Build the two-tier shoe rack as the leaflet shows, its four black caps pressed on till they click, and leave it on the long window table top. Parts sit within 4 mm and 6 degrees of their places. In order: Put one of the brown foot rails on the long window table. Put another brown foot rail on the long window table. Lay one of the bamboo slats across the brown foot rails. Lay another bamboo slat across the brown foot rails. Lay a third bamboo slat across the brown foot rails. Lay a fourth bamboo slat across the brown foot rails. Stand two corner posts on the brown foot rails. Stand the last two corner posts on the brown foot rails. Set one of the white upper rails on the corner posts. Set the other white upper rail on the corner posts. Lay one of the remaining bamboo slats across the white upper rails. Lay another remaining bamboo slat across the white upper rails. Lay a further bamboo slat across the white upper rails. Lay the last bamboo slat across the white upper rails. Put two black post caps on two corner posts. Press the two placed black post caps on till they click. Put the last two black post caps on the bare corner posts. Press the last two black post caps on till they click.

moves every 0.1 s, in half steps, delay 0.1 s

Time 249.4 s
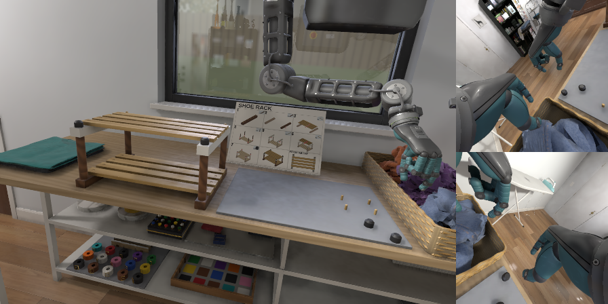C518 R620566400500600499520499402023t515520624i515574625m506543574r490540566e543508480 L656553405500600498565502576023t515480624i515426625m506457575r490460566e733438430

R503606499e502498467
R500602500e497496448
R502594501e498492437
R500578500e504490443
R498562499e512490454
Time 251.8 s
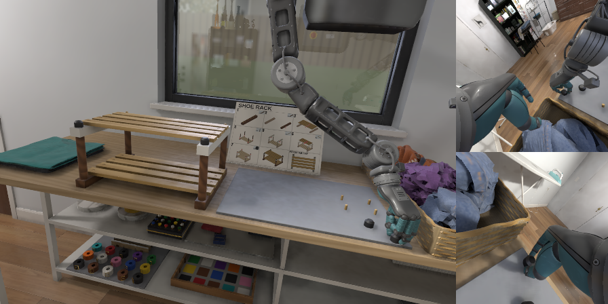C518 R620601399501600499521499402012t515527624i515566626m506543574r490540566e546505462 L656553405500600498565502576023t515480624i515426625m506457575r490460566e733438430

Rt501512497i502488496
Rm500500497r500500497
Rt501512497m500500497r500500497
Rm500500497
Rm500500497r500500497
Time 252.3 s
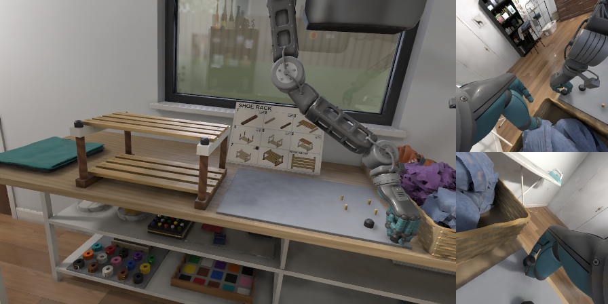C518 R620601399501600499521499402010t515528624i516563625m507544570r490540561e546505462 L656553405499600498565502576023t515480624i515426625m506457575r490460566e733438430

hold
Rm500500497r500501497
R495488502e483502498 L492498502
R486466504t502512497m500500497r500501498e457504499 L478496506
R466444508e429508509 L458510511
R444430515m500501498r500501499e404506520 L437538515
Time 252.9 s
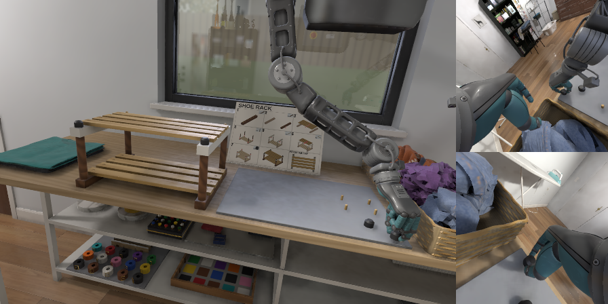C518 R619598400501600499521499402010t514528624i516563625m507544565r490541557e543505462 L654552406500600498565502576023t515480624i515426625m506457575r490460566e733439429

R426424519e392502525 L425562520
R416422520e390494526 L419570522
R418422521m500501499r500501499e395486525 L422572521
R416422520 L420572520500498500500
R417422518 L421574518
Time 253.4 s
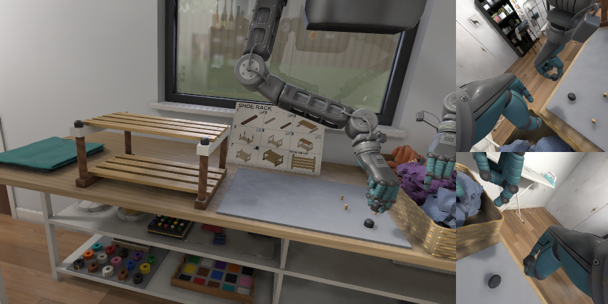C518 R602579404501600499521499402010t515529624i516563625m507545563r490542556e516505467 L636566410499600499565502576023t515480624i515426625m506457575r490460566e721460417

R416422520 L423574519
R420424520 L428572520
R424428518e419458519 L430568519e425568495
R437440515e433460513 L441556516e433554497
R453454511 L456540510e452538501
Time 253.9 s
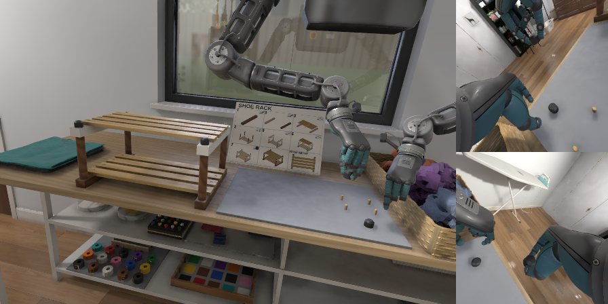C518 R581559409501600499521498402010t515529624i516563625m507545562r490543555e494496474 L617585415499600499564501577023t515480624i515426625m506457575r490460566e702481414

R473474508 L478524506e473522503
R489490503 L492510502
L498502499
hold
Rt503511497
